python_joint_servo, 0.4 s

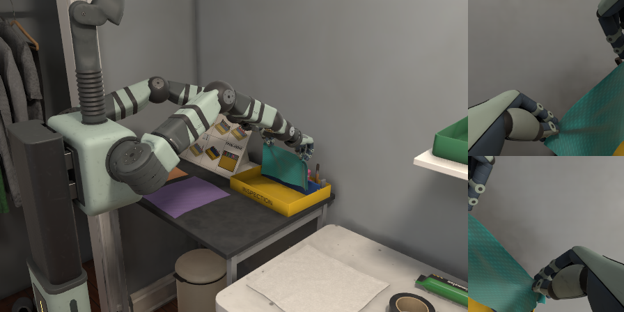R joints 121 -8 -10 68 -11 2 15, 738 -153 167, 29 13 -95, 96 0 29, 0, tips 12 33 106, 17 43 106, 3 41 105, -11 38 103. L joints 109 -2 49 53 34 6 -21, 734 7 171, 29 -14 -95, -96 0 -29, 0, tips 13 -34 106, 18 -44 106, 4 -42 105, -10 -38 102. Torso joints 735. Base. Camera -388 -1096 757, 60 70 -38, 76 -65 0
right.servo_j([2.118, -0.139, -0.168, 1.181, -0.198, 0.030, 0.267])
right.gripper.move(0.000)
right.move_thumb(0.012, 0.033, 0.106)
right.move_index(0.017, 0.043, 0.106)
right.move_middle(0.003, 0.041, 0.105)
right.move_ring(-0.011, 0.038, 0.103)
left.servo_j([1.907, -0.032, 0.859, 0.933, 0.593, 0.109, -0.371])
left.gripper.move(0.000)
left.move_thumb(0.013, -0.034, 0.106)
left.move_index(0.018, -0.044, 0.106)
left.move_middle(0.004, -0.042, 0.105)
left.move_ring(-0.010, -0.038, 0.102)
torso.move(0.735)
base.move(0.000, 0.000, 0.000)

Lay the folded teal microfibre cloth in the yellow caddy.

right.servo_j([2.050, -0.134, -0.166, 1.137, -0.185, 0.057, 0.263])
right.move_thumb(0.014, 0.049, 0.100)
right.move_index(0.017, 0.033, 0.101)
right.move_middle(0.003, 0.038, 0.103)
left.servo_j([1.845, -0.052, 0.834, 0.875, 0.553, 0.117, -0.382])
left.move_thumb(0.014, -0.050, 0.100)
left.move_index(0.017, -0.035, 0.102)
left.move_middle(0.003, -0.040, 0.103)
left.move_ring(-0.010, -0.039, 0.102)
